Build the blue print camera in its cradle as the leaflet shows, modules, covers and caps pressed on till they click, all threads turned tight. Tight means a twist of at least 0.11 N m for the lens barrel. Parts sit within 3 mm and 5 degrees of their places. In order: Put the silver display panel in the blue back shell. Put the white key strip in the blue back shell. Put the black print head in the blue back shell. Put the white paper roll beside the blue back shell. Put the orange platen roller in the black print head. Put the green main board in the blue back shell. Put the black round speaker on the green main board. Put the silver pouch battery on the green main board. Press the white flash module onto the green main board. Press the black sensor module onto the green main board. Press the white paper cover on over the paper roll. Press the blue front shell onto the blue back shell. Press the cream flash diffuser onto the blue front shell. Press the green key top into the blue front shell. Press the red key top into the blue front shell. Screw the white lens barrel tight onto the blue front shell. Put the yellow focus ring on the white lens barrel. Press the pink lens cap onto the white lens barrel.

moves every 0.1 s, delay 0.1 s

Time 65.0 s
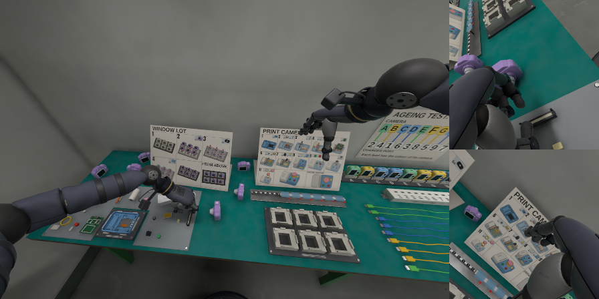C541 R566568337500600500489500599096t515488623i521606624m504606625r487607622l472604602e626515256 L462652325500599489400500504010t517473606i518438607m506456574r490459566l478461559e386579281

L501512500t500499500i500500499m500500501r500500501l501500500
L500507500t500499501i499498501m500500501r500500501
L500502499
hold
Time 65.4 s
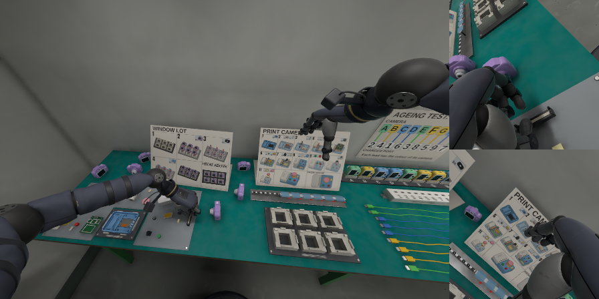C541 R566568337500600500489500599096t515488623i521606624m504606625r487607622l472604602e627515256 L464657326499599490400500507007t518469606i518439607m506457574r490460566l479461559e389582282

Li500499500
L500501500
L499506500
L499511500
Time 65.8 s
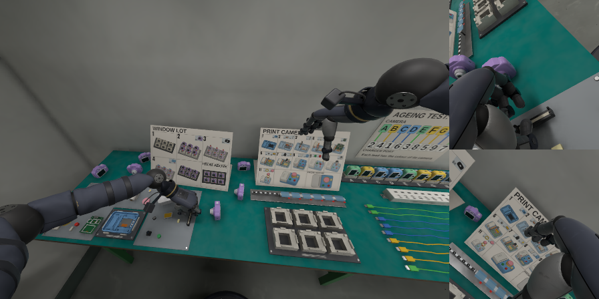C541 R566568337500600500489500599096t515488623i521606624m504606625r487607622l472604602e627515256 L464657326499599490400500507008t517469607i518437608m506457575r490460566l479461559e389582282

L500512500
L500511500
L500511500
L500509500
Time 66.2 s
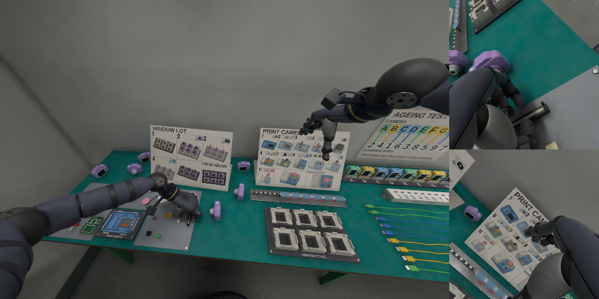C541 R566568337500600500489500599096t515488623i521606624m504606625r487607622l472604602e627515256 L464662325499599490400500507008t517469607i518437608m506457575r490460566l479461559e390585282

L500505500
hold
hold
Lt500496500i500504500
Lt500495500i500505500
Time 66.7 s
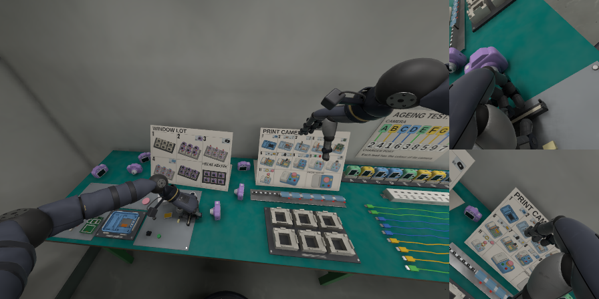C541 R566568337500600500489500599096t515488623i521606624m504606625r487607622l472604602e627515256 L464664326499599490400500507008t517469607i518437608m506457575r490460566l479461559e391586282

hold
Li501505500
Li501505500
Lt500503499i500501499
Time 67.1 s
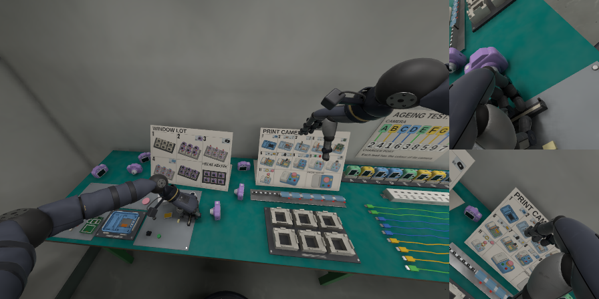C541 R566568337500600500489500599096t515488623i521606624m504606625r487607622l472604602e627515256 L464664326499599490400500507000t517465607i518442608m506457575r490460566l479461559e391586282

Lt500500498i500502498m500500499r500500499l500500499
Lt501497497i501502497m500500497r500500497l500500497
Li501504498
L500498500t500497499m500500497r500500497
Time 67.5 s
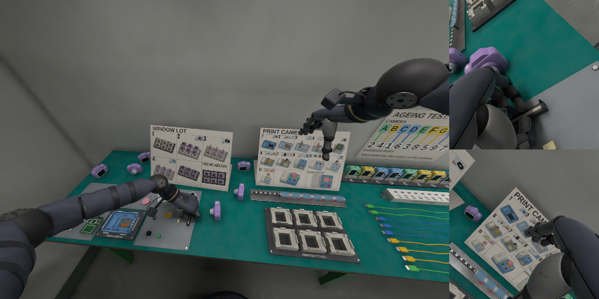C541 R566568337500600500489500599096t515488623i521606624m504606625r487607622l472604602e627515256 L464664326499599490400500507001t518465605i519443607m506456573r490460564l479461558e391586282

L500496500t500497499m500500497r500500497l500499498
L500492500t500495499i500505498m500500497l500499498
L499488500t501494498i501506498m500500497r500500497l501499498
L499485500i501507497m500500497r500500497l500499498e496490502
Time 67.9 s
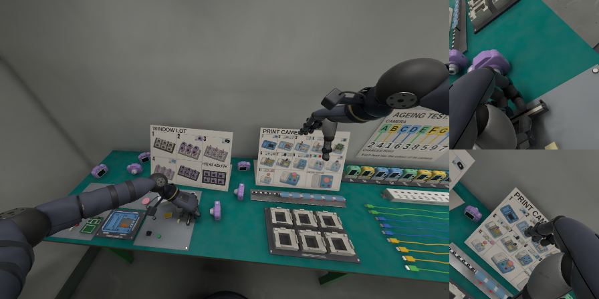C541 R566568337500600500489500599096t515488623i521606624m504606625r487607622l472604602e627515256 L464662325499599490400500507000t518466606i519444607m506456569r490460561l479460555e390585282

L500485500t500493496m500500497l500499498
L501490500t500492496i501507496m500500497r500499497l500500498
Lm500500497l500499498
L500500500499500500500
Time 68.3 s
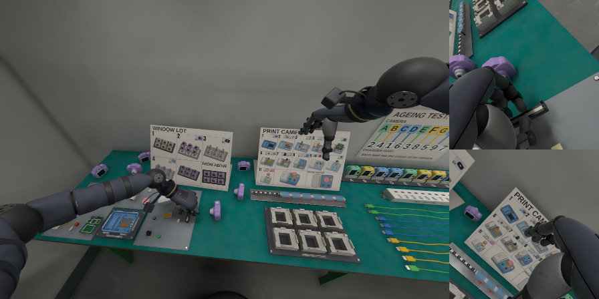C541 R566568337500600500489500599096t515488623i521606624m504606625r487607622l472604602e627515256 L464656326499599490400500507000t517466607i519444608m506456565r490459558l479459552e389582282

Lm500499498r499499499l500499499
hold
L500499500
L499496500r500499499
L496492500
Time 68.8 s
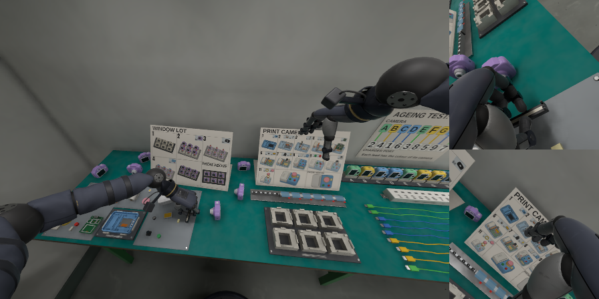C541 R566568337500600500489500599096t515488623i521606624m504606625r487607622l472604602e627515256 L464656326499599489400500507001t517466607i519444608m506455563r490458557l478458551e389582283

L486492499
L475495498
L463498497
L452500497500500501500e481492480
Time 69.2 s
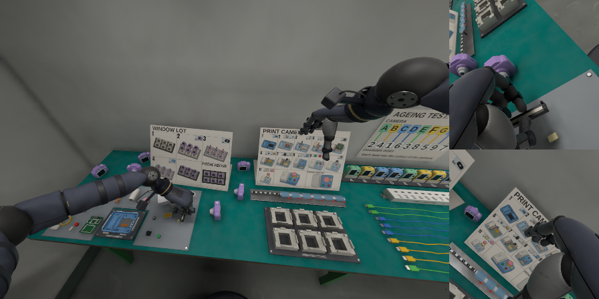C541 R566568337500600500489500599096t515488623i521606624m504606625r487607622l472604602e627515256 L458653325499599489400500507001t517466607i519444608m506455563r490457556l478458551e385580279

L445500497e481490479
L442500496499499501500e482492477
L442500496e485493479
L441500496499500501500
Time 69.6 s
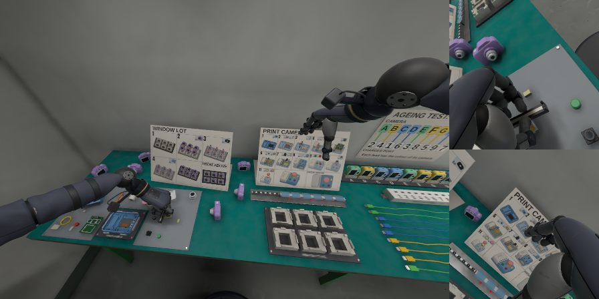C541 R566568337500600500489500599096t515488623i521606624m504606625r487607622l472604602e627515256 L434653324498599489400499506001t517466607i519444608m506455563r490457556l478458551e377577270

L441500496500500502500
L442500496
L446500497499500501500
L451501497499499501500e497496496
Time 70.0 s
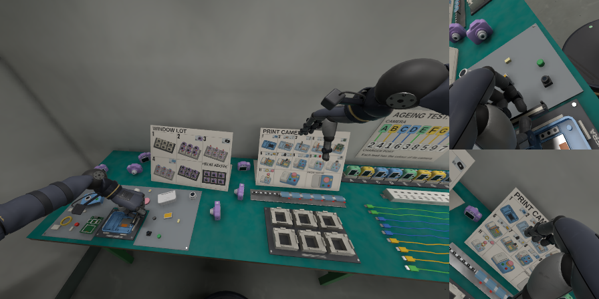C541 R566568337500600500489500599096t515488623i521606624m504606625r487607622l472604602e627515256 L408654322497599489400497506001t517466607i519444608m506455563r490457556l478458551e372575262

L462504497
R500500500 L473506498
L486508499
L495508500
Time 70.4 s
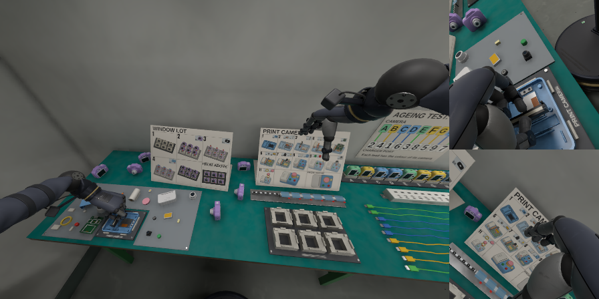C541 R566568337500600500489500599096t515488623i521606624m504606625r487607622l472604602e627515256 L391655320497599488400497505001t517466607i519444608m506455563r490457556l478458551e372575260

L500505501
L501502501500500501500
L500500500
hold
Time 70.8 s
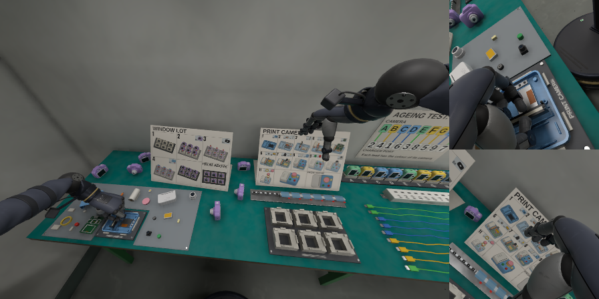C541 R566568337500600500489500599096t515488623i521606624m504606625r487607622l472604602e627515256 L389658321496599488400496505001t517466607i519444608m506455563r490457556l478458551e372576261

hold
hold
L500505500
L500509500
L500509500
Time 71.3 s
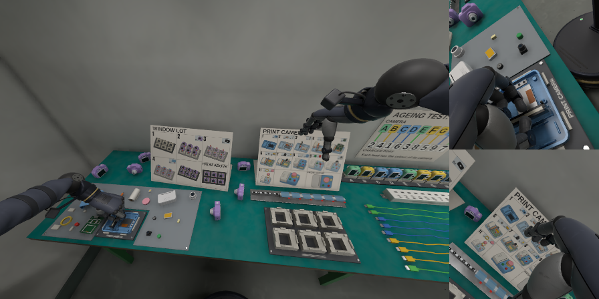C541 R566568337500600500489500599096t515488623i521606624m504606625r487607622l472604602e627515256 L389658321496599488400496505001t517466607i519444608m506455563r490457556l478458551e372576262

L500507500
L500505500
L500503500
L500502500
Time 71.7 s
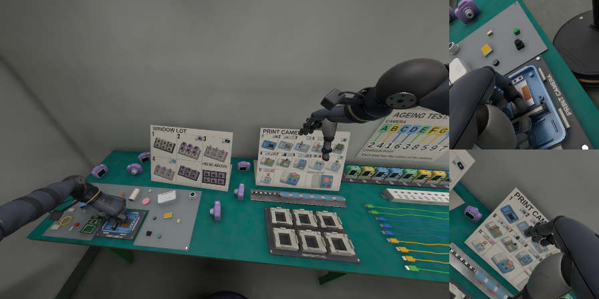C541 R566568337500600500489500599096t515488623i521606624m504606625r487607622l472604602e627515256 L389662321496599488400496505001t517466607i519444608m506455563r490457556l478458551e373578262

hold
R500500500
hold
Lt501494497i501506497
L500500500t500498499i500502499
Lt500501500i500499500
L500499500t500502500i500498500
Lt500504501i500496500
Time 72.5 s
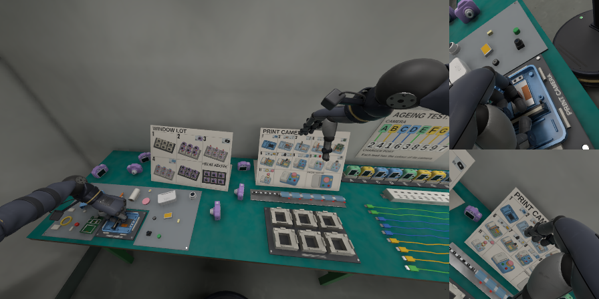C541 R566568337500600500489500599096t515488623i521606624m504606625r487607622l472604602e627515256 L389662321496599488400496505002t517466606i519444608m506455563r490457556l478458551e374578263

Lt500503500i499495500m500501503r500501502l500501501
Lt500501500m500500506r500503503l501502505
L500496500m500500506r500502506l500501503
L500490499i500499500m500500506r500501504l501502506
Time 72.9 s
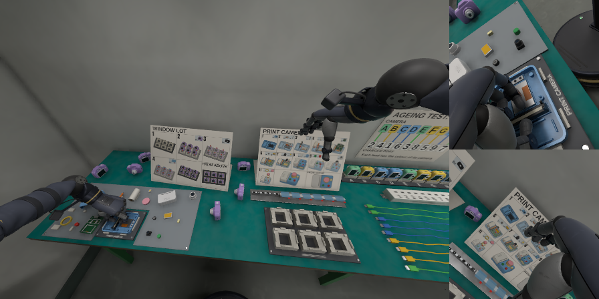C541 R566568337500600500489500599096t515488623i521606624m504606625r487607622l472604602e627515256 L389661321496599488400496505007t517469606i518439608m506456567r490460558l478460554e373578262

L500481499m500501505r500500503
R500500500 L499476500r500500502
L500483500m500500502r500500502l500500502
Lm500500502r500500502
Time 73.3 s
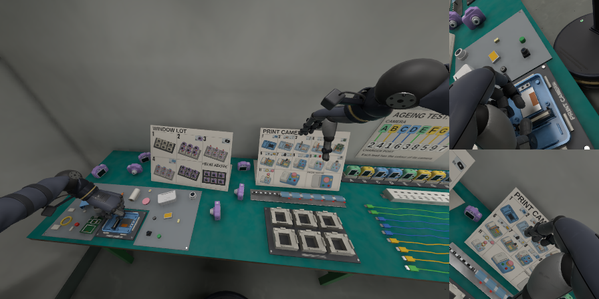C541 R566568337500600500489500599096t515488623i521606624m504606625r487607622l472604602e627515256 L389653321495599488400496505006t517468606i518438608m506457573r490460563l479461558e371575260

R500500500 Lr500500502
Lr500500502
hold
Lt501503504i499496506
Lt500514514i497483515
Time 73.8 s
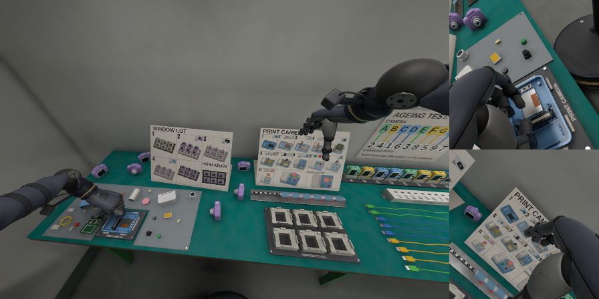C541 R566568337500600500489500599096t515488623i521606624m504606625r487607622l472604602e627515256 L389653321496599488400496505006t517468606i518438608m507457574r490460565l478461559e371574260

Lt502531518i497467517
Lt500535513i499466510
Lt498528504i500475500
Lt497515498
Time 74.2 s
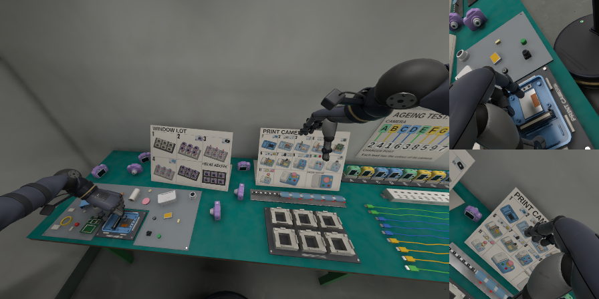C541 R566568337500600500489500599096t515488623i521606624m504606625r487607622l472604602e627515256 L389653321496599488400496505050t519496625i515406626m506457574r490460566l478461559e371574260

Lt497507498
hold
Li500499500
L500498501500499500500t500487501i500514502
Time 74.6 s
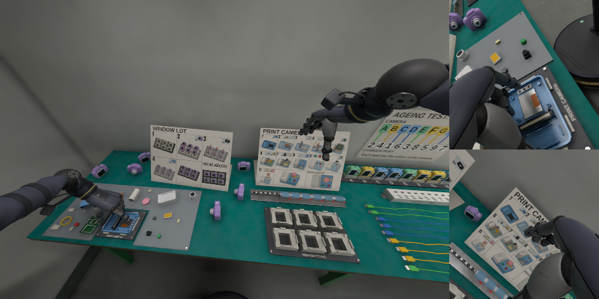C541 R566568337500600500489500599096t515488623i521606624m504606625r487607622l472604602e627515256 L389653321496599488400496505071t515512623i515395624m506457574r490460566l478461559e371574260

L500494501500498500500t500489501i500517502
L500492504500494500500t500487501
L500493510499487500500t500497500i500502500e499495500
L501496516498478499500t500491500i500506500m500500498r500500499l501500499e499496501
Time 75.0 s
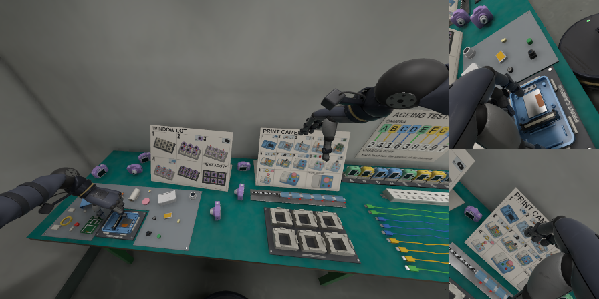C541 R566568337500600500489500599096t515488623i521606624m504606625r487607622l472604602e627515256 L389650322496599487400496498051t515499624i515411626m506457574r490460566l478461559e371573259

L501499523498470499500t500499500i500501500m500499500r500500501l501500500
L500500527498463498500t500494500i500506500m500500499r500500499l500500499
L501500530499459498500t500501500i500498500m500500501r500500501l500500501
L501500530499458498500
